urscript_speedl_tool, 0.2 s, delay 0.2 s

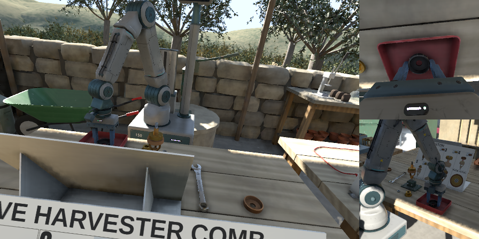R -274 423 681, 0 100 0, -100 0 5, 56. Base. Camera 442, 4 39 92, 99 -10 0

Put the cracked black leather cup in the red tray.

speedl(in_tool([0.000, 0.000, 0.000, 0.00, 0.00, 0.00]), a=5)
rq_move(93)
set_base([0.000, 0.000, 0.00])
